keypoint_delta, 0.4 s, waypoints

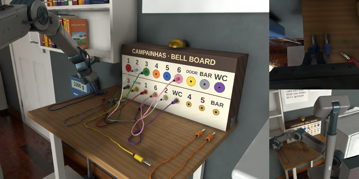R -207 378 1095, 28 90 33, 76 0 -65, 12. Camera 394, 0 32 95, 100 -1 0

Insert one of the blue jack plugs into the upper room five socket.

R500480500509500492491500508
